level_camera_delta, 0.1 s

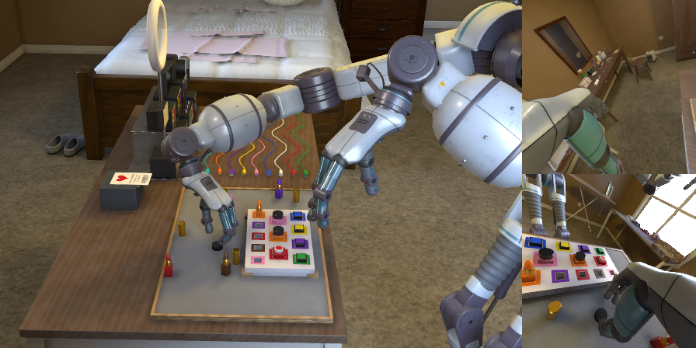R -103 902 1406, 1 100 -1, 70 -1 -71, 42, tips 22 27 153, 33 89 154, 9 89 154. L 154 532 937, 0 100 0, 74 0 67, 119, tips 22 14 152, 30 -130 154, 6 -130 154. Camera 962, 1 46 89, 100 -2 0

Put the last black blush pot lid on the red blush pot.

R499508500501499501501t500500500i500501500m500500500 L500500500
